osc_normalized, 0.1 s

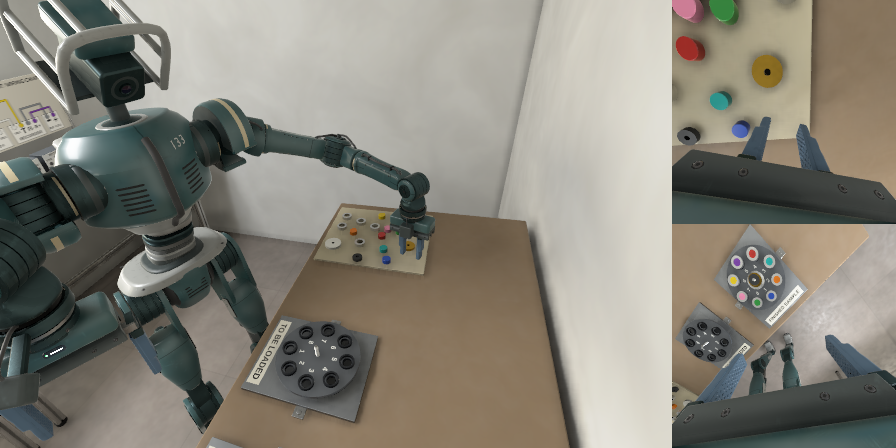R 476 -272 1164, 0 0 -100, -18 -98 0, 110. L 481 442 908, 1 -1 -100, 99 11 1, 37. Base. Camera 866 -233 1542, -58 59 -56, 75 66 -9

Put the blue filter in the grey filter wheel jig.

[0.000, 0.000, 0.000, 0.000, 0.000, 0.000, -1.00, -0.035, -0.019, 0.000, 0.000, 0.000, 0.006, 0.32, 0.000, 0.000, 0.000]
